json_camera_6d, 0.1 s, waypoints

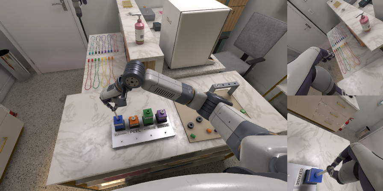R -138 52 571, 0 63 78, -99 -12 9, 0, tips 15 37 124, 16 55 126, 7 45 64, -10 43 57, -22 41 52. L -195 -279 393, 0 63 77, 20 76 -62, 96, tips 15 12 123, 21 -106 124, 4 -106 125, -13 -107 122, -28 -104 102. Base. Camera 687, 0 -63 -77
{"right": {"position": [-0.138, 0.052, 0.571], "rotation": [-0.147, 0.769, -0.622, -0.989, -0.116, 0.091], "gripper": 0.000, "thumb": [0.015, 0.037, 0.124], "index": [0.016, 0.055, 0.126], "middle": [0.007, 0.045, 0.064], "ring": [-0.010, 0.043, 0.057], "little": [-0.022, 0.041, 0.052]}, "left": {"position": [-0.195, -0.279, 0.393], "rotation": [0.979, -0.159, 0.130, 0.205, 0.758, -0.619], "gripper": 0.096, "thumb": [0.015, 0.012, 0.123], "index": [0.021, -0.106, 0.124], "middle": [0.004, -0.106, 0.125], "ring": [-0.013, -0.107, 0.122], "little": [-0.028, -0.104, 0.102]}, "base": [0.000, 0.000, 0.000]}

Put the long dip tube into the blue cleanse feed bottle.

{"right": {"position": [-0.138, 0.064, 0.587], "rotation": [-0.153, 0.771, -0.619, -0.988, -0.124, 0.091], "gripper": 0.000, "thumb": [0.016, 0.043, 0.122], "index": [0.017, 0.049, 0.124], "middle": [0.007, 0.045, 0.064], "ring": [-0.011, 0.043, 0.057], "little": [-0.021, 0.040, 0.053]}, "left": {"position": [-0.195, -0.279, 0.393], "rotation": [0.979, -0.159, 0.130, 0.205, 0.758, -0.619], "gripper": 0.096, "thumb": [0.015, 0.012, 0.123], "index": [0.021, -0.106, 0.124], "middle": [0.004, -0.106, 0.125], "ring": [-0.013, -0.107, 0.122], "little": [-0.028, -0.104, 0.102]}, "base": [0.000, -0.001, 0.000]}
